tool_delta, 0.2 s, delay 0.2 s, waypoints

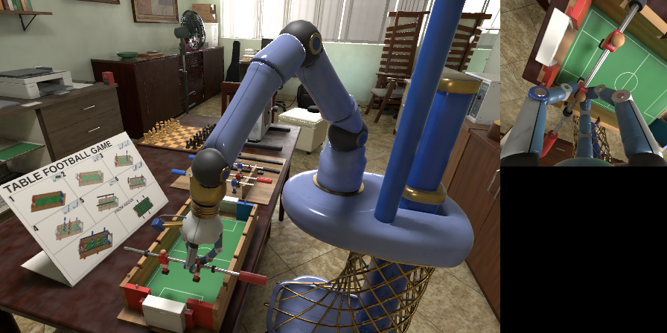R -109 494 476, -17 99 0, 23 4 97, 8, tips 0 -17 145, 5 7 141, -6 7 141. Base. Camera 620, 1 45 89, 100 -3 0

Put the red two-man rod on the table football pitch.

R500501504501500500492t500518490i487488489m514489490 B500500500
